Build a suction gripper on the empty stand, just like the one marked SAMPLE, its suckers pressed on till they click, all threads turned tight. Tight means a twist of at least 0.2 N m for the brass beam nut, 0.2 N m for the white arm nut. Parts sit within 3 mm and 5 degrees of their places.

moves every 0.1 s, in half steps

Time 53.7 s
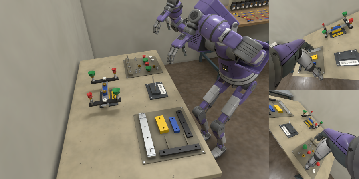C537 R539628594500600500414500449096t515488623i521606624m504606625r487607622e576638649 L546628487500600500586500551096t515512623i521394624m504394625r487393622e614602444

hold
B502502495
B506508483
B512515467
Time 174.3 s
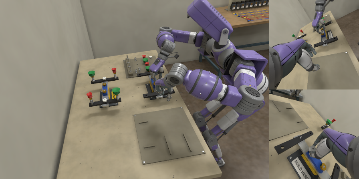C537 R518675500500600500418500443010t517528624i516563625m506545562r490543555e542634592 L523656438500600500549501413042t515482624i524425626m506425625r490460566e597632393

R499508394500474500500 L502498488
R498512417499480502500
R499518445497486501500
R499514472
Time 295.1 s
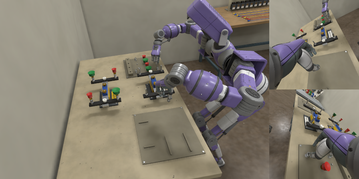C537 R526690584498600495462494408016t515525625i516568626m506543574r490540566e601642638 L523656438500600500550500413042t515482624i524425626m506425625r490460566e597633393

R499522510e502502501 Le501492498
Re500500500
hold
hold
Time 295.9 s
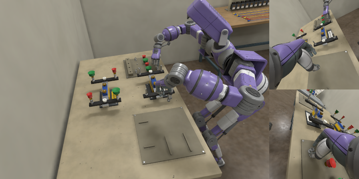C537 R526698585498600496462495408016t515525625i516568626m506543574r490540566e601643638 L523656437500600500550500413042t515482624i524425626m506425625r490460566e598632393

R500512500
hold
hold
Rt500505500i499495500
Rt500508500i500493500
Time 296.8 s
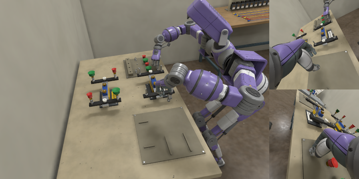C537 R526699585498600496462495408006t515531625i516560626m506543574r490540566e600643638 L523656437500600500550500413042t515482624i524425626m506425625r490460566e598632393

Rt501510497i501491497m500500497r500500497
Rt501511497
Rr500500497
Rm500500497r500500497
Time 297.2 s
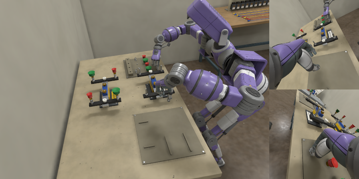C537 R526699585498600496462495408005t515532624i516559626m506544571r490540563e600643638 L523656437500600500550500413042t515482624i524425626m506425625r490460566e598632393

Rm500500497r500500497
hold
Rm500500497r500500497
R500498500
R498478493
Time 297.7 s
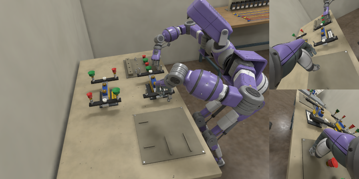C537 R526699585498600496462495408005t515532624i516559626m506544568r490540559e600643638 L523656437500600500550500413042t515482624i524425626m506425625r490460566e598632393

R495454482m500500497r500501498
R486444451
R479446422
R478448407m500501498r500501499
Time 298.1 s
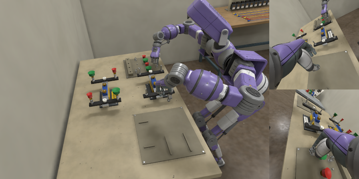C537 R523689575498600496462496408005t515532624i516559626m506544565r490541557e594642636 L523656438500600499550500413042t515482624i524425626m506425625r490460566e598632393

R476448406e432482478 Le499500502
R477448404e427476472
R477450404m500500499r500501499e425474465 Le499498502
R475458401e423474458
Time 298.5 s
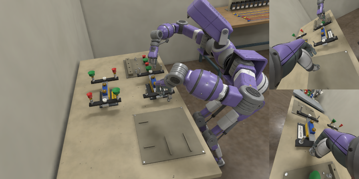C537 R518678554498600496462496408005t515532624i516559626m506545563r490542556e578637630 L523656438500600499550500413042t515482624i524425626m506425625r490460566e598632393

R475468401e427472453
R473476395
R474484393
R473486395
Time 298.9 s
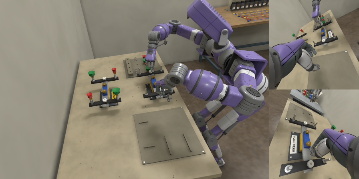C537 R512672532499600496462496408005t515532624i516559626m506545563r490543556e561632618 L523656437500600499550500413042t515482624i524425626m506425625r490460566e598632393

R473486395
R473486395e441474418
R473486395
R473486396
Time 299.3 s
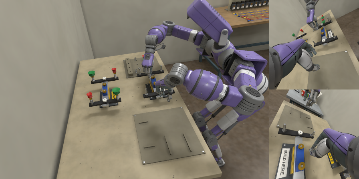C537 R506669509499600496462496408005t515532624i516559626m506545563r490543556e547627600 L523656437500600499550500413042t515482624i524425626m506425625r490460566e598632393

R473486395
R475486397e467484403
R475490401e475486408
R480500426
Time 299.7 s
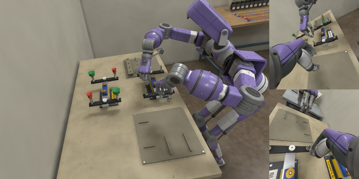C537 R501666486499600496462496408005t515532624i516559626m506545563r490543556e539624578 L523656437500600499550500413042t515482624i524425626m506425625r490460566e598632393

R486510453
R492510479
hold
hold
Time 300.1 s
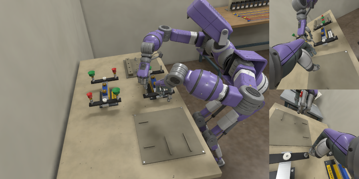C537 R499668480498600496462496408005t515532624i516559626m506545563r490543556e538625572 L523656437500600499550500413042t515482624i524425626m506425625r490460566e598632393

hold
hold
hold
R502502501501500503500
R503502503502498507500
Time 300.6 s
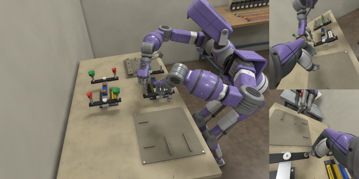C537 R499668480497600496462496408005t515532624i516559626m506545563r490543556e538625572 L523656437500600500550500413042t515482624i524425626m506425625r490460566e598632393

R503502503503498511500
R503502503505500512500
R503504503504500508500
R502508501
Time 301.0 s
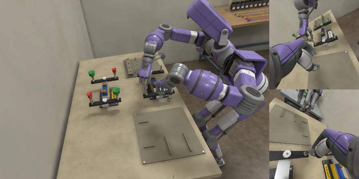C537 R499668481490600499463495407005t515532624i516559626m506545563r490543556e539623573 L523656437500600500550500413042t515482624i524425626m506425625r490460566e598632393

R499512502
R500512500
R500510500
R500510500
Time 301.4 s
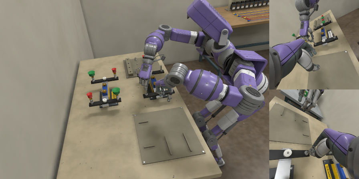C537 R499671481490600499463495407005t515532624i516559626m506545563r490543556e538625574 L523656437500600500550500413042t515482624i524425626m506425625r490460566e598632393

R500512500
R500512500
R500512500
R500512500
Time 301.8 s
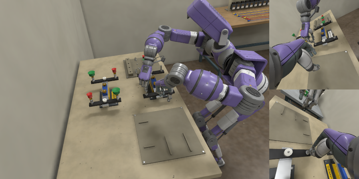C537 R499673481490600499463495407005t515532624i516559626m506545563r490543556e538626574 L523656437500600500550500413042t515482624i524425626m506425625r490460566e598632393

R500512500
R500510500e502494501
R500510500e501494498
R500510500e499506502
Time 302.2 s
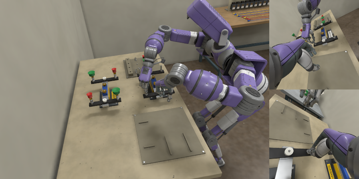C537 R499676481490600499463495407005t515532624i516559626m506545563r490543556e538626574 L523656437500600500550500413042t515482624i524425626m506425625r490460566e598632393

R500512500e498508499
R500514500
R500510500
R500510500
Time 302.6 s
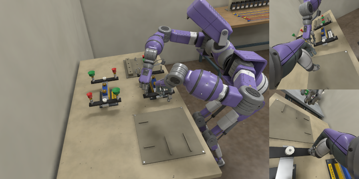C537 R499678481490600499463495407005t515532624i516559626m506545563r490543556e538627574 L523656437500600500550500413042t515482624i524425626m506425625r490460566e598632393

R500506500
hold
hold
Rt501508498
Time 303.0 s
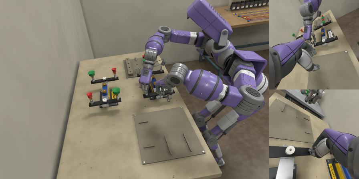C537 R499679481490600499463495407005t515532624i516559626m506545563r490543556e538628574 L523656437500600500550500413042t515482624i524425626m506425625r490460566e598632393

Rt501503499i501497499
Rt500499500i500501500
Rt500499500i500501500
Rt500498500i500502500
Rt500498500i499502500
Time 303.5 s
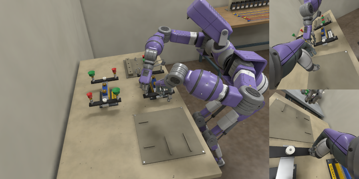C537 R499679481490600499463495407008t515530624i516561626m506545563r490543556e538628574 L523656437500600500550500413042t515482624i524425626m506425625r490460566e598632393

Rt500495500i499505500m500500501
Rt500495500i499507500m500501504r500498505
Rt500497500m500500505r500497506
Rm500499508r500498508
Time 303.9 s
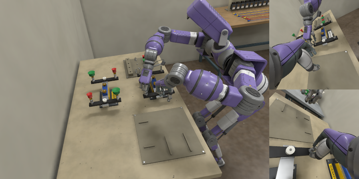C537 R499679481490600499463495407016t515525624i515568626m506545566r490541559e538628574 L523656437500600500550500413042t515482624i524425626m506425625r490460566e598632393

Rr500499506
Rm500500503
Rm500500502r500500502
Rm500500502
hold
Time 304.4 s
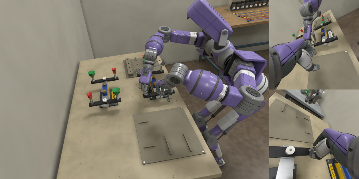C537 R499679481490600499463495407016t515525624i515569626m506544573r490540566e538628574 L523656437500600500550500413042t515482624i524425626m506425625r490460566e598632393

Rm500500502
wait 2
R500484500
R499462502
R498448520500502500500
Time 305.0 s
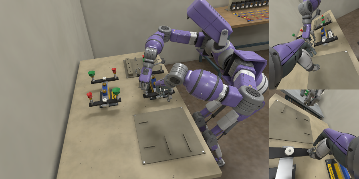C537 R499675481490600499463495407016t515525624i515569626m506544574r490540566e538626574 L523656437500600500550500413042t515482624i524425626m506425625r490460566e598632393

R493448546500504500500
R490466577500508500500e519484563
R486486601498510499500e526494582
R485500609499510497500e529508585
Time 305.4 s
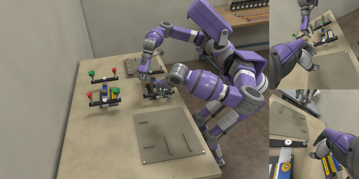C537 R497668496490599499458494409016t515525624i515569626m506544574r490540566e542623587 L523656437500600500550500413042t515482624i524425626m506425625r490460566e598632393

R486502607499510497500e533510580
R486500607501512498500
R487500609501512498500
R487500611499510497500
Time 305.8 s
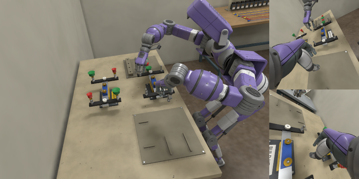C537 R494668520491600499450494413016t515525624i515569626m506544574r490540566e550626604 L523656437500600500550500413042t515482624i524425626m506425625r490460566e598632393

R485500609499510497500
R484500608501510498500e542510552
R486500607501510498500e543510548
R487506611499512497500e546512547
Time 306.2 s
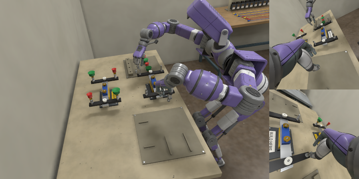C537 R492668544492600498444494417016t515525624i515569626m506544574r490540566e560630617 L523656437500600500550500413042t515482624i524425626m506425625r490460566e598632393

R485516609499512497500
R484522606501510498500
R486526607501510498500
R487528605499512497500
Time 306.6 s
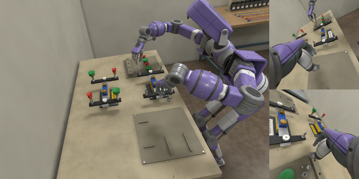C537 R489672567493600498437494422016t515525624i515569626m506544574r490540566e569634625 L523656437500600500550500413042t515482624i524425626m506425625r490460566e598632393

R486530607499512497500
R485530604501510498500
R484530606500510500500e519508513
R487528605500510500500e513506511
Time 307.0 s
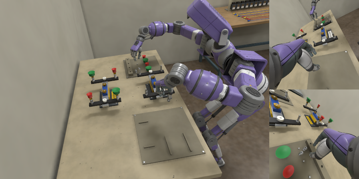C537 R486679591494600497431494428016t515525624i515569626m506544574r490540566e575638628 L523656437500600500550500413042t515482624i524425626m506425625r490460566e598632393

R487528605501512498500e507506504
R487530605499512497500
R484528606498510499500
R485528603500510500500
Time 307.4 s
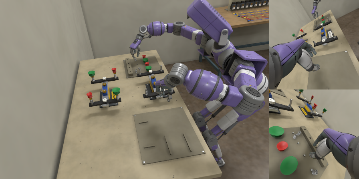C537 R483685614495600496425494434016t515525624i515569626m506544574r490540566e574640628 L523656437500600500550500413042t515482624i524425626m506425625r490460566e598632393

R487528599501510498500
R489530578501508498500
R493530548502506501500
R496522524502504501500
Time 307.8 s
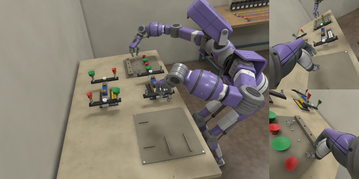C537 R481691631495600496422494438016t515525624i515569626m506544574r490540566e569643625 L523656437500600500550500413042t515482624i524425626m506425625r490460566e598632393

R499508508
hold
hold
R497518501
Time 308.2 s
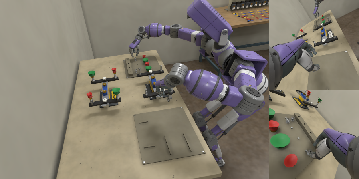C537 R481692632495600497421495439016t515525624i515569626m506544574r490540566e568643624 L523656437500600500550500413042t515482624i524425626m506425625r490460566e598632393

R497534503
R497534503
R500528500
R500516500
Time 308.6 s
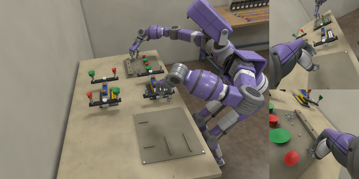C537 R481699632496600497421495439016t515525624i515569626m506544574r490540566e567646623 L523656437500600500550500413042t515482624i524425626m506425625r490460566e598632393

hold
hold
Rt500503500i500495500
Rt501505500i501493500
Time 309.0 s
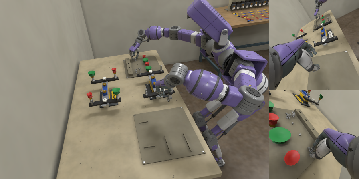C537 R480700632495600497421495439014t515527624i515567626m506544574r490540566e567646623 L523656437500600500550500413042t515482624i524425626m506425625r490460566e598632393

Ri501492500
Rt500505500i501492499
Rt500504500i501493500
Rt500502500i500495500
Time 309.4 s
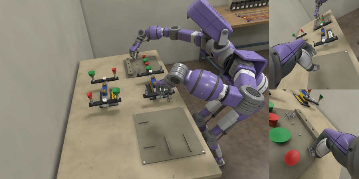C537 R480699632495600497421495439006t515531625i516560626m506544574r490540566e567646623 L523656437500600500550500413042t515482624i524425626m506425625r490460566e598632393

Rt500504498i500495498
Rt501508497i501491496m500500497r500500497
Rt501509497
Rt501510498m500500497r500500497
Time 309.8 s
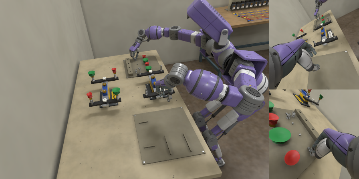C537 R481699632495600497421495439006t515531624i516558625m506544572r490540563e567646623 L523656437500600500550500413042t515482624i524425626m506425625r490460566e598632393

Rm500500497r500500497
Rm500500497
Rm500500497r500500497
R501496498
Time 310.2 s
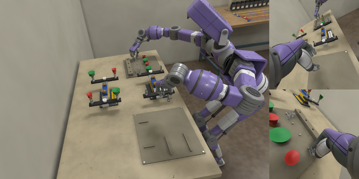C537 R481699632496600497421495439005t515531624i516559625m507544568r490540560e567646623 L523656437500600500550500413042t515482624i524425626m506425625r490460566e598632393

R504478493i502491498m500500497r500501497e511484510
R508460482e524474518
R521458450
R533468418m500500497r500501498
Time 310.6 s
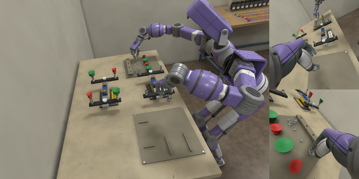C537 R484692625496600497421495439005t515531624i517559626m507544566r490541557e573642627 L523656437500600500550500413042t515482624i524425626m506425625r490460566e598632393

R540472404
R539472401498500499500
R539474399
R539476399
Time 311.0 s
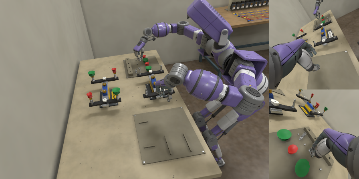C537 R492687603495600497421495439005t515531624i517559626m507544564r490542556e584641633 L523656437500600500550500413042t515482624i524425626m506425625r490460566e598632393

R539476401
R539476401
R541476402
R540476404
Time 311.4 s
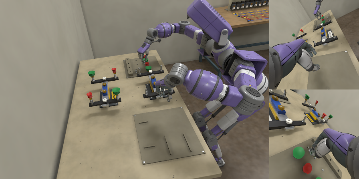C537 R501681582495600497421495439005t515531624i517559626m507544564r490542556e586640634 L523656437500600500550500413042t515482624i524425626m506425625r490460566e598632393

R539476401e485486493 Le499500502
R539478401e477484488
R539476401e471484484
R540478404e464484482
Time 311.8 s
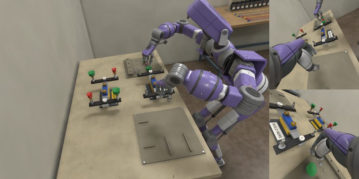C537 R509676560496600497421495439005t515531624i517559626m507544564r490542556e581637632 L523656437500600499550500413042t515482624i524425626m506425625r490460566e598632393

R539478401e456478475
R539482399
R539484399
R539484401
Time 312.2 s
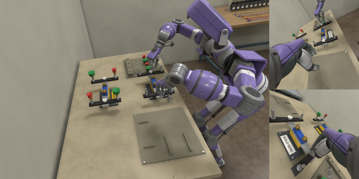C537 R517672538496600497421495439005t515531624i517559626m507544564r490542556e570633625 L523656437500600499550500413042t515482624i524425626m506425625r490460566e598632393

R541486400
R541486402e436468433
R539486399e436462424
R539486399e439462415
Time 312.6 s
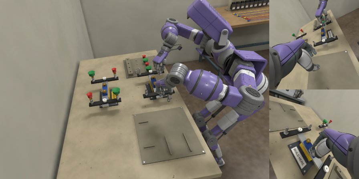C537 R526669516496600497421495439005t515531624i517559626m507544564r490542556e556626611 L523656438500600499550500413042t515482624i524425626m506425625r490460566e597632393

R541484400t502509498i500491497m500501499r500501500e444464406
R541486402e453464400
R539486401
R537490407
